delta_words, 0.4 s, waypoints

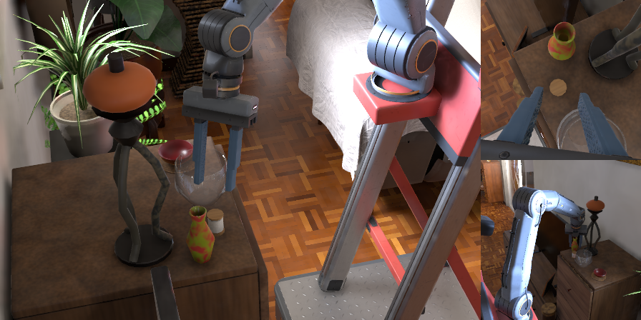R -86 905 1170, -12 95 -29, -93 -1 37, 52. Camera 1014, -3 59 81, 100 4 0

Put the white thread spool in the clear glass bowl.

R left 5 down 72 near 24
